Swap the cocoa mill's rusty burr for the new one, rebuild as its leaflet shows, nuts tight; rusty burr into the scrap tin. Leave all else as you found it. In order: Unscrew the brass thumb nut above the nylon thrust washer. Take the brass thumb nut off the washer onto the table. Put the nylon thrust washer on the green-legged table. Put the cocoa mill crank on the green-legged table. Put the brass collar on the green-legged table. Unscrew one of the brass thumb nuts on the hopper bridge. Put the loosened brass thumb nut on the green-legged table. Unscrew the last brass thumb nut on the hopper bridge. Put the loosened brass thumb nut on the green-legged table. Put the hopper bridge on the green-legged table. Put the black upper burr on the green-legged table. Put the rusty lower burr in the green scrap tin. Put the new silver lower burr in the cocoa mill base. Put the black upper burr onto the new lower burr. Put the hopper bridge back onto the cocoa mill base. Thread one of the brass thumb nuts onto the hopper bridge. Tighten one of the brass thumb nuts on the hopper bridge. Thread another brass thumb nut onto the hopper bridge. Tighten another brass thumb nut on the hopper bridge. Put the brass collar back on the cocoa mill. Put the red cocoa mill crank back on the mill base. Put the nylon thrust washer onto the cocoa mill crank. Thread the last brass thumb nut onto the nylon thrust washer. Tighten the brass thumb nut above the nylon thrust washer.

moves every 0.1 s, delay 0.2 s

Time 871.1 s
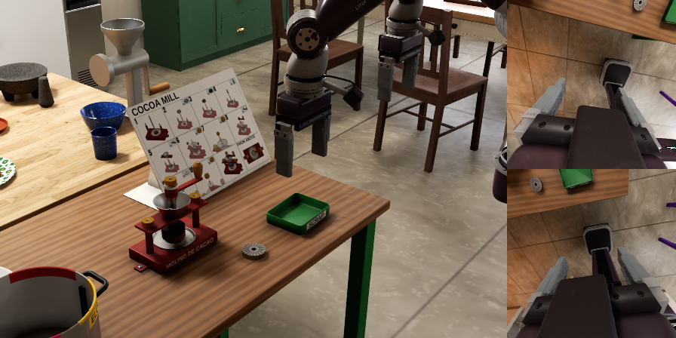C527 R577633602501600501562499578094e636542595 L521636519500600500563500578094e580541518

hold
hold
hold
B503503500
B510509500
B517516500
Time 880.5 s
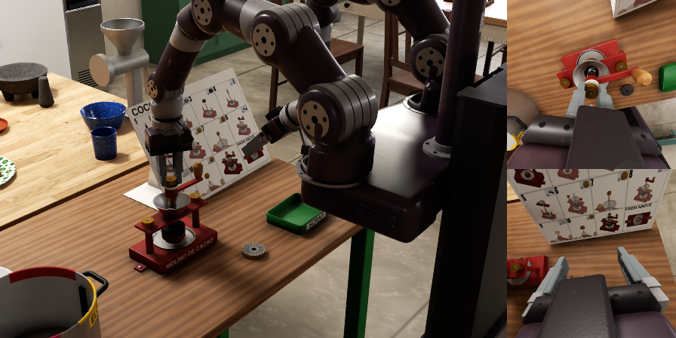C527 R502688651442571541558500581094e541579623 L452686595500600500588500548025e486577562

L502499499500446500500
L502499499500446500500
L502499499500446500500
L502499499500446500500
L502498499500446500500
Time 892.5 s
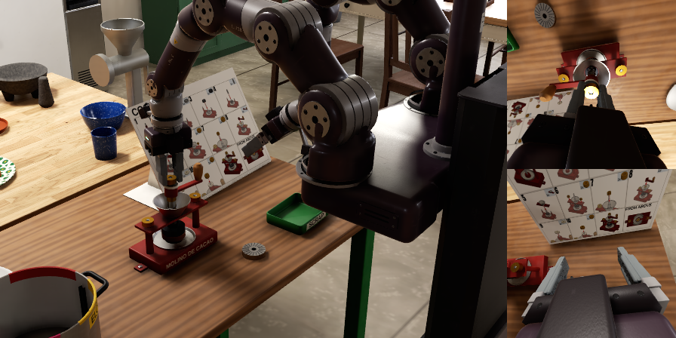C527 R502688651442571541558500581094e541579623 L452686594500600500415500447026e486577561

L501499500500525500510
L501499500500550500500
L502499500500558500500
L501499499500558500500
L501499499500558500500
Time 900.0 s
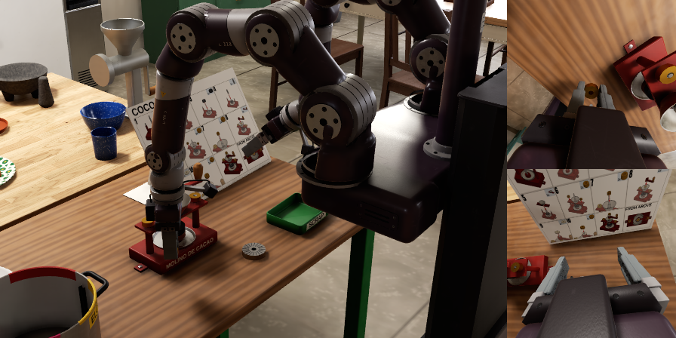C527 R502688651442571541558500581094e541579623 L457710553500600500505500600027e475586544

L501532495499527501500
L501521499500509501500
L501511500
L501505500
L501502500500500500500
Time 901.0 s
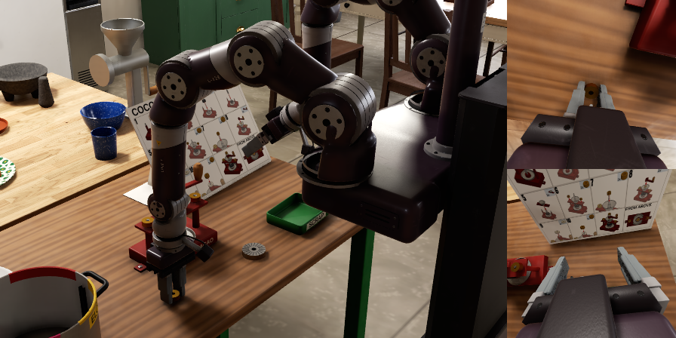C527 R502688651442571541558500581094e541579623 L457730547500600500564500577027e470604542

hold
L501499500500500500512
hold
hold
hold
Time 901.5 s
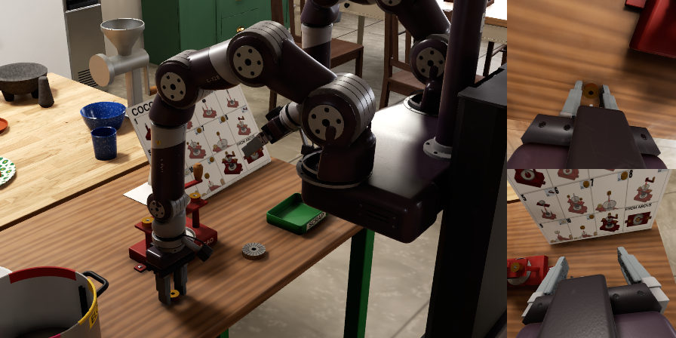C527 R502688651442571541558500581094e541579623 L457730547500600500564500577039e470604542

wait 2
L501490499
L502480500500500500510
L503468506
L503460514
L504459523
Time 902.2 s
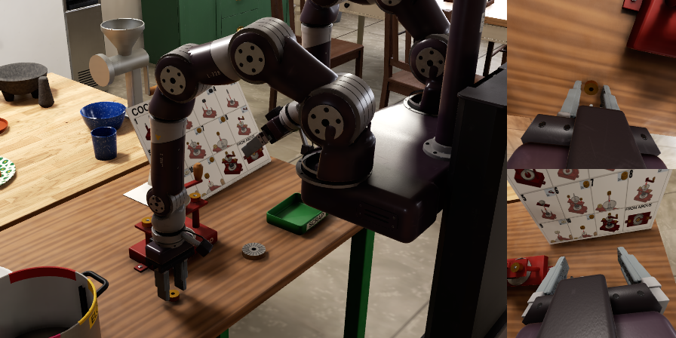C527 R502688651442571541558500581094e541579623 L457726547500600500564500577039e471600542

L505461530
L505464535
L505466538
L506467539
L506468539
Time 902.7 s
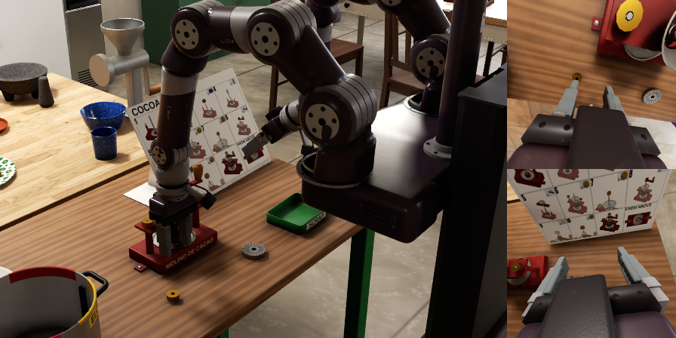C527 R502688651442571541558500581094e541579623 L458705560499600499564501577049e479582548

L503469539
L499470540
L492476539
L486483535
L485494525
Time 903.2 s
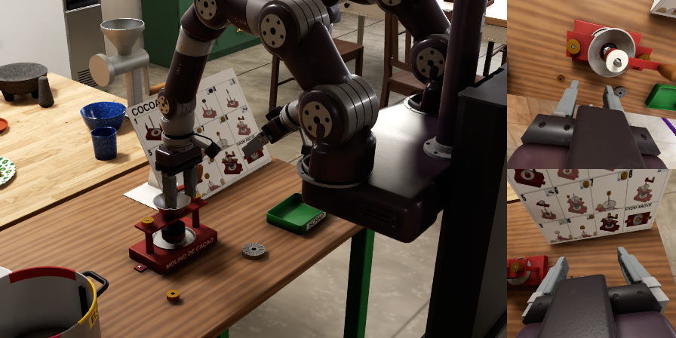C527 R502688651442571541558500581094e541579623 L459688582499600499564501577049e488572557

L488503515
L494510506
L499513500
L501509499
hold
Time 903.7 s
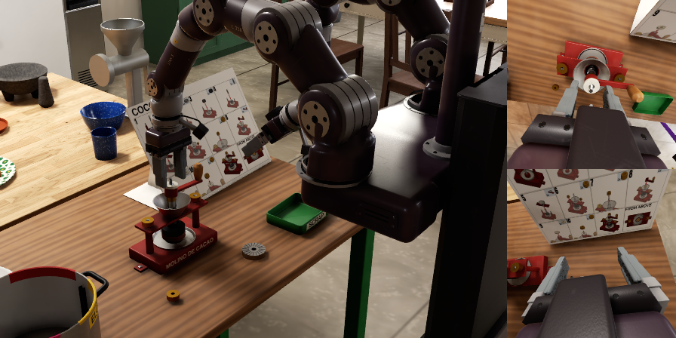C527 R502688651442571541558500581094e541579623 L452686594500600499564501577049e486578561

hold
hold
L501499499501500500469
hold
hold
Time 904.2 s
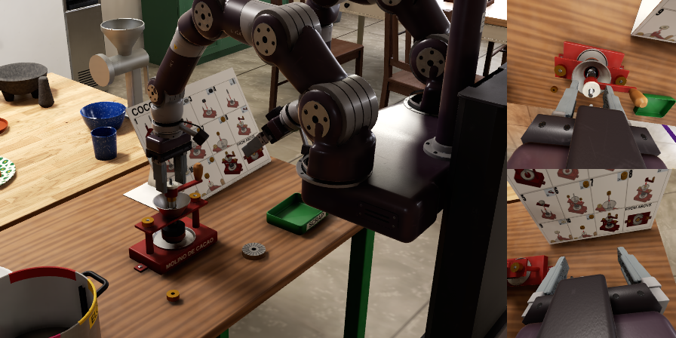C527 R502688651442571541558500581094e541579623 L452689594500600500564500577049e486579562

hold
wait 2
L500493499
L500486499
L501481499
L502481499
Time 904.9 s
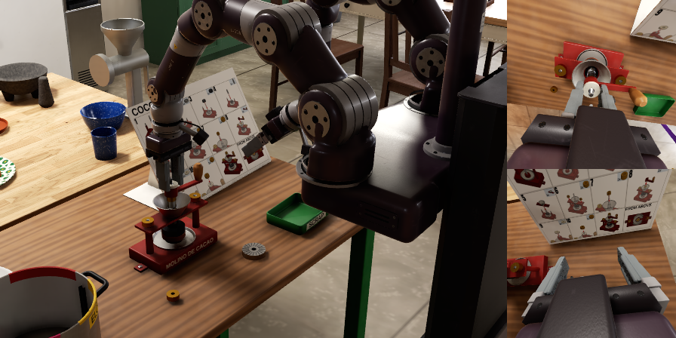C527 R502688651442571541558500581094e541579623 L452688594500600500564500577031e486578561

L501487499
hold
hold
hold
hold
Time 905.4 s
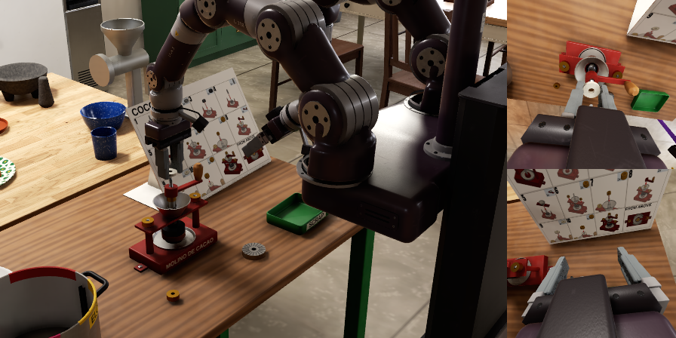C527 R502688651442571541558500581094e541579623 L452681594500600500564500577031e487573560

L510499492
L518501483
L519510474
L515521467
L505533466499500500500
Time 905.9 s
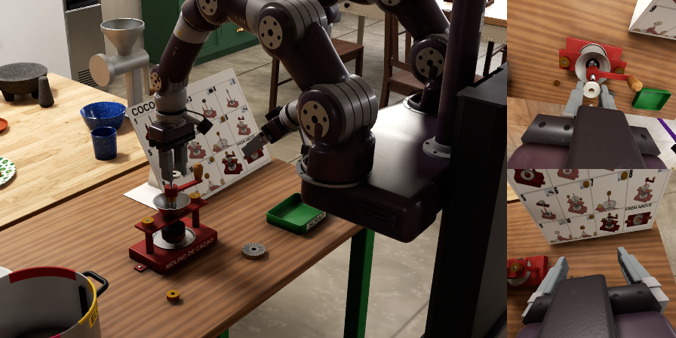C527 R502688651442571541558500581094e541579623 L456681591500600500564500577031e489571558

L496541467
L493543467
L492543467
L493543467
L494543468
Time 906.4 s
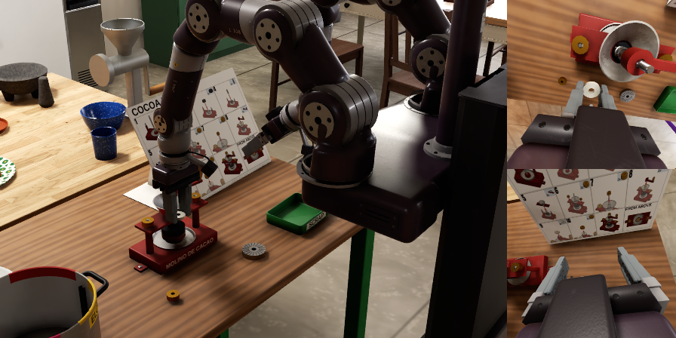C527 R502688651442571541558500581094e541579623 L458700573501600499564500577031e482580554

L495543476
L497542485
L499534493
L500523498
L500512500
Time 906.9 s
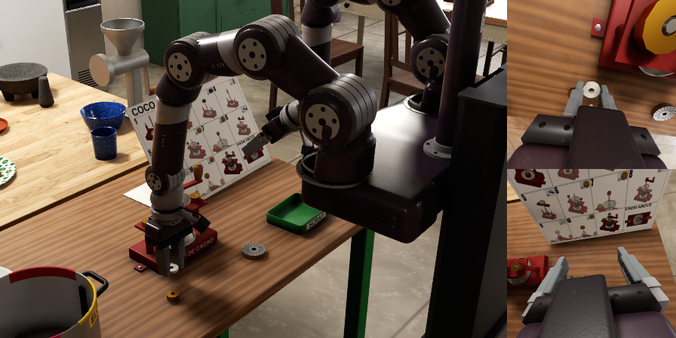C527 R502688650442571541558500581094e541579623 L455724559501600499564500577031e473600549

L500505500
L501501500
hold
hold
hold
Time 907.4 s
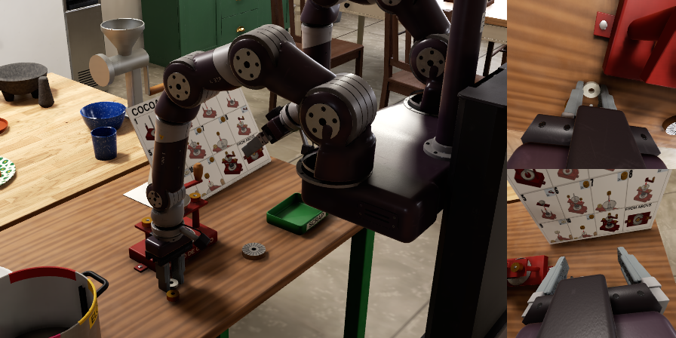C527 R502688651442571541558500581094e541579623 L455732559500600500564500577031e473607549

hold
L500500500
hold
hold
L501500500500500500513
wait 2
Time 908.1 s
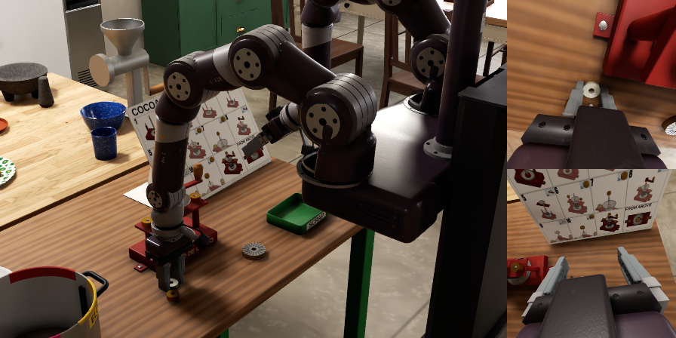C527 R502688651442571541558500581094e541579623 L455732559500600500564500577031e473607549

hold
hold
hold
L501490499500499500500
L501478499500496500503
L501464500500490500500
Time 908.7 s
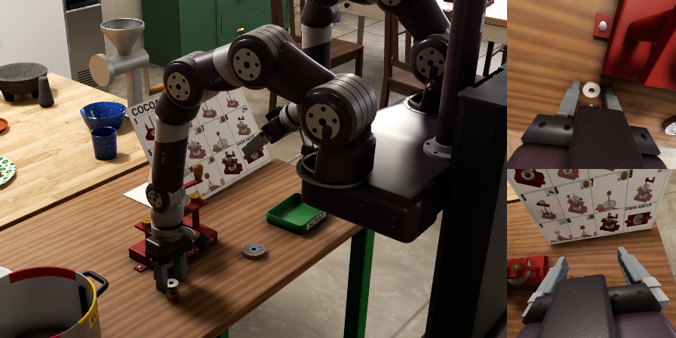C527 R502688651442571541558500581094e541579623 L455731559500600500564500577044e473607549

L502454500500484500500
L502449499500481500500
L501449501500479500500
L500452509500479499500
L500455518499479499500
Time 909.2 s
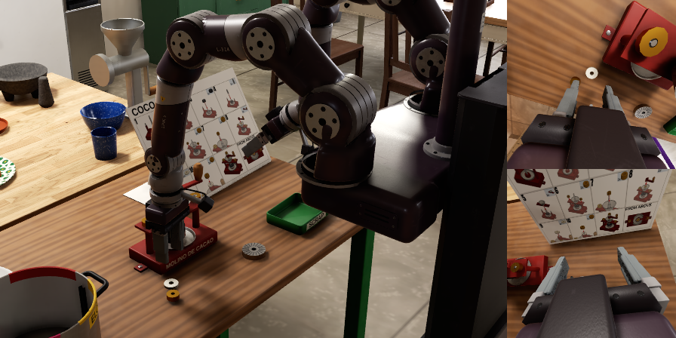C527 R502688651442571541558500581094e541579623 L455709559499600500542500591047e476588547

L499462530499478499500
L499468539500479499500
L499471543500480499500
L498472543500480500500
L498474541500480500500
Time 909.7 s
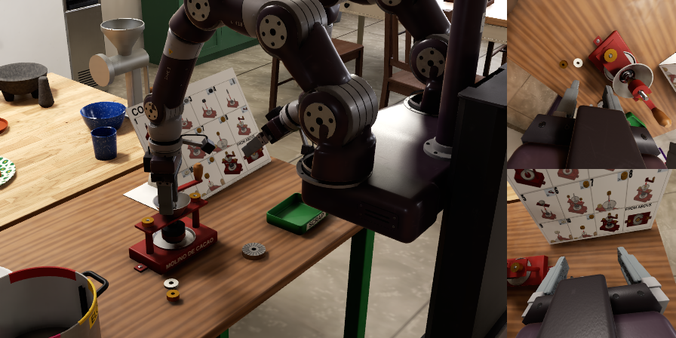C527 R502688651442571541558500581094e541579623 L454687574500600500502500600047e483572550

L499479536501481499500
L500494527501482499500
L500511518501483500500
L499526509501486501500
L500534502501489500500
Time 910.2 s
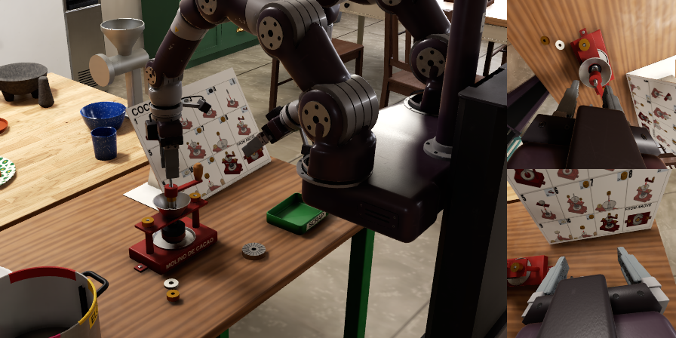C527 R502688651442571541558500581094e541579623 L452679593500600499466501594047e488571558

L501529499500494500500
L501520498
L501510498
hold
hold
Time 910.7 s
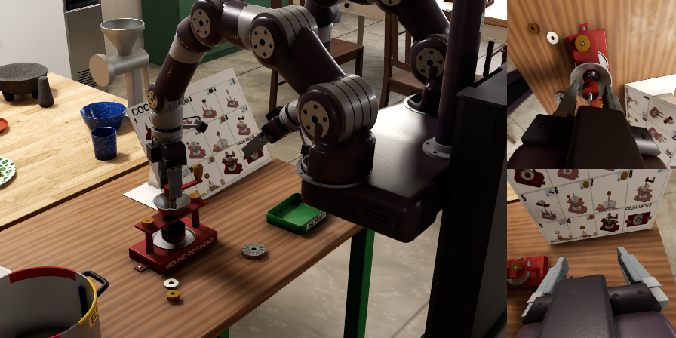C527 R502688651442571541558500581094e541579623 L452693595500600499453501588047e485583563

hold
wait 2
L501499500501500500469
hold
L501499499500500500500
hold
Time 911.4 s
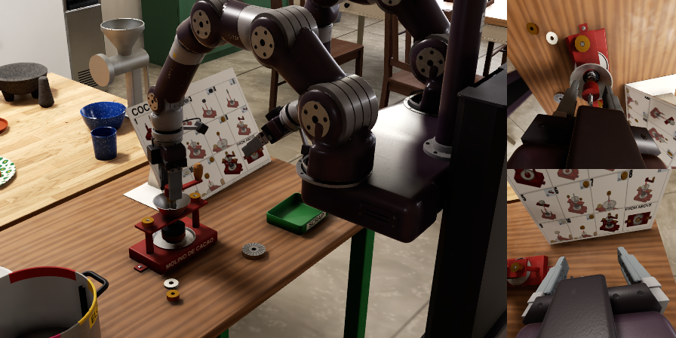C527 R502688651442571541558500581094e541579623 L452694595500600500454500589035e485583563

hold
hold
L501493500
L501487499
L501479499
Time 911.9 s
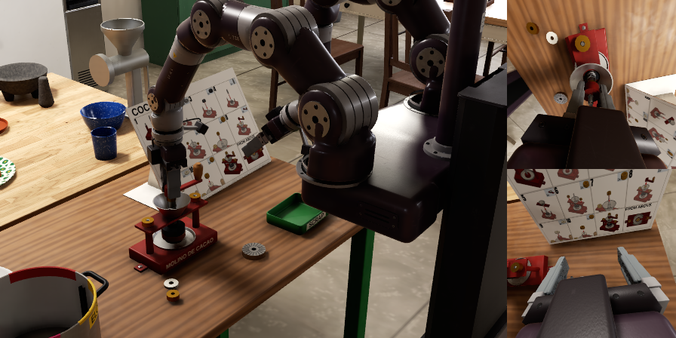C527 R502688651442571541558500581094e541579623 L452693595500600500454500589027e485583563

L501474499
L501474499
L501478499
L501487499
hold
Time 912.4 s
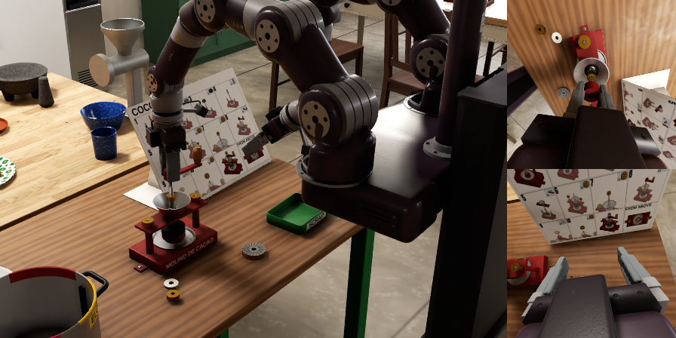C527 R502688651442571541558500581094e541579623 L452682595500600500454500589027e487575560

L500499500
hold
L502498498
L509498492
L517501484
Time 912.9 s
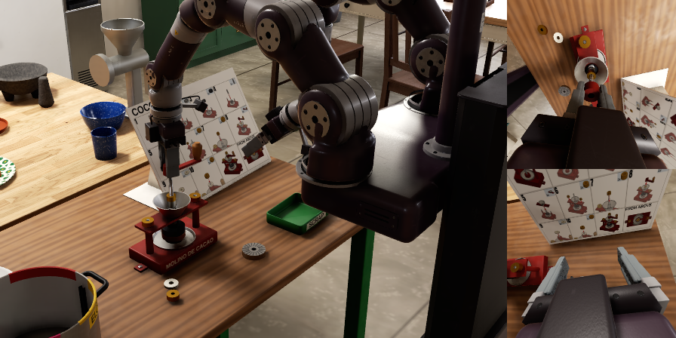C527 R502688651442571541558500581094e541579623 L452680595500600500454500589027e487573560

L523509474
L524519467
L519529465
L512536467
L509541469
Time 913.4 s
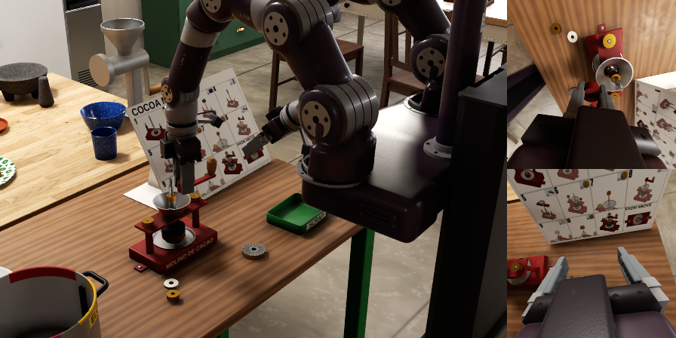C527 R502688651442571541558500581094e541579623 L462687583500600500454500589027e490570557

L507543473
L506547483
L503549492
L502547497
L501542500
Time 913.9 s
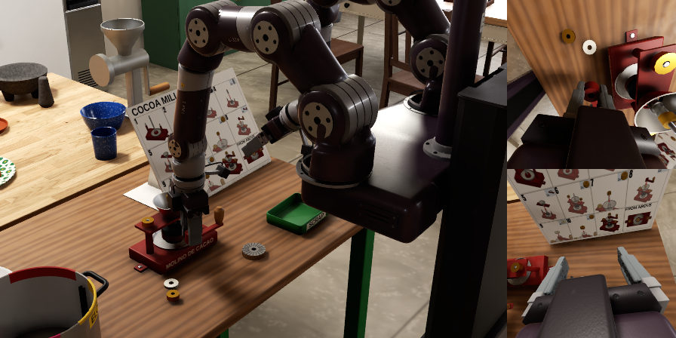C527 R502688651442571541558500581094e541579623 L466712569501600499454501589027e483585556

L500531501
L501520500
L501511500
L501505500
hold
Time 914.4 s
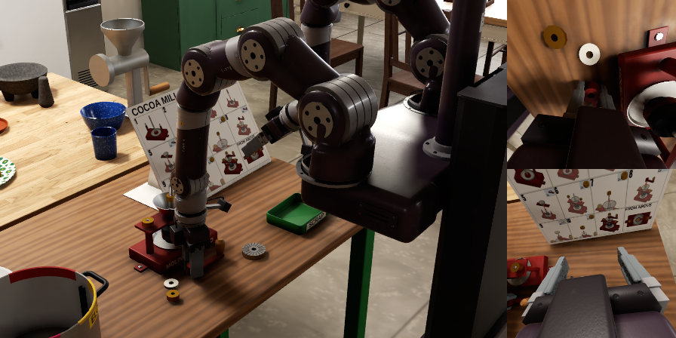C527 R502688651442571541558500581094e541579623 L466730569500600499453501589027e480604558

hold
L501499500500500500500
hold
hold
hold
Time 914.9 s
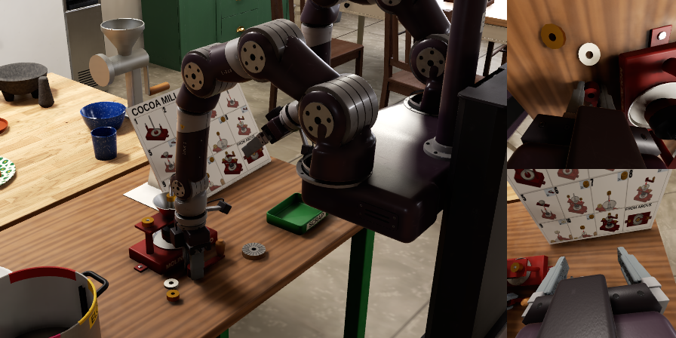C527 R502688651442571541558500581094e541579623 L466731569501600500453500589027e480606558

L500499499500500500515
hold
hold
L501499500
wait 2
L501489499500501501500
